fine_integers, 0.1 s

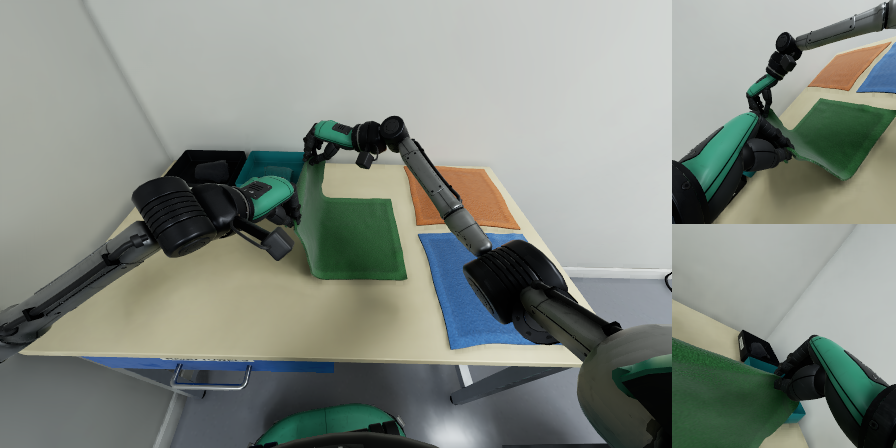R 665 -25 990, 30 49 -82, 43 69 58, 0, tips 14 38 125, 21 53 127, 2 52 126, -13 48 122, -28 49 110. L 441 26 999, 26 -16 -95, -81 50 -31, 0, tips 14 -47 124, 23 -54 127, 2 -49 126, -12 -47 121, -28 -49 109. Base. Head -8 42. Camera 123 -12 1328, 67 -10 -73, -14 -99 1
66538,-2500,98980,7861,27347,8745,0,1449,3789,12516,2140,5332,12653,245,5220,12644,-1295,4773,12223,-2772,4910,10958,44107,2595,99854,-14350,25861,-3995,0,1437,-4666,12440,2284,-5438,12684,209,-4935,12649,-1225,-4721,12142,-2771,-4852,10870,0,0,0,-1385,7323

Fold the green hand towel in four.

66777,-235,96820,8131,27369,8461,0,2143,8235,9939,1890,2625,11314,525,3733,11831,-1276,4772,12185,-2777,4904,10957,44443,5017,97607,-14694,25727,-3601,47,2124,-8814,9930,1792,-2584,11242,569,-3529,11836,-1224,-4736,12140,-2765,-4848,10871,18,13,2,-1379,7323
